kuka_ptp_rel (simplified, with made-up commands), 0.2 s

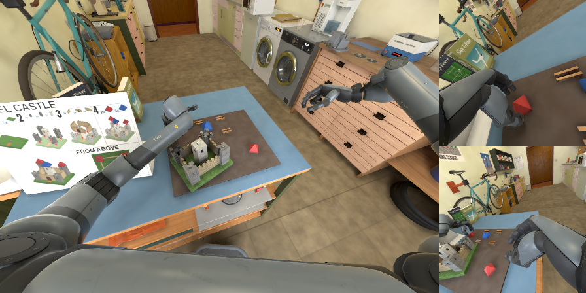R joints 50 69 -36 66 134 -71 -6, 635 -318 234, -28 74 -61, 94 35 1, 16, tips 17 30 123, 25 63 124, 6 63 125, -13 40 67. L joints 34 35 -36 89 11 -91 80, 652 259 59, 0 0 -100, -73 -69 0, 56, tips 16 -10 124, 27 -83 125, 6 -83 125, -13 -40 67. Torso joints 774. Base. Head 3 52. Camera 126 4 590, 62 4 -78, 6 -100 0

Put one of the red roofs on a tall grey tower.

R: PTP_REL {A1 0.04, A2 -0.08, A3 0.01, A4 -0.20, A5 0.00, A6 -0.11, A7 -0.09}
R: GRIP(15.9)
L: PTP_REL {A1 0.02, A2 -0.06, A3 -0.05, A4 -0.10, A5 -0.05, A6 0.03, A7 0.02}
L: GRIP(56.0)
